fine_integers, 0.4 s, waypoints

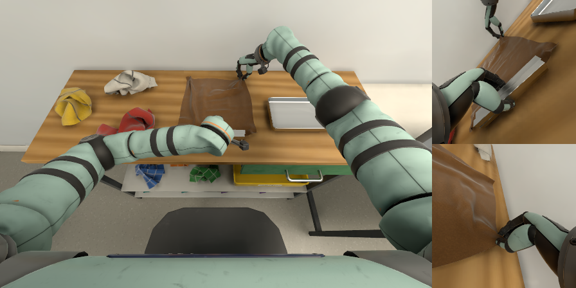R 689 -111 874, 2 2 -100, 64 77 2, 0, tips 14 35 103, 18 47 105, 4 48 104. L 423 -7 863, 6 0 -100, -100 -1 -6, 24, tips 13 -23 104, 17 -59 105, 3 -60 105. Base. Head 0 55. Camera 126 -1 1355, 47 0 -88, 0 -100 0
68939,-11143,87385,10625,29474,348,0,1398,3504,10289,1837,4669,10478,396,4760,10424,42293,-689,86291,-22046,21772,-675,2400,1289,-2292,10386,1736,-5916,10496,323,-5989,10470,0,0,0,-16,9596

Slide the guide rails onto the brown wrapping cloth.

68922,-11155,87382,10626,29477,343,0,1357,4325,9983,1733,3956,10203,319,4562,10315,42302,-671,86207,-22038,21753,-692,886,1684,-5468,8992,1742,-3709,9783,374,-4892,10121,9,0,0,-45,9596
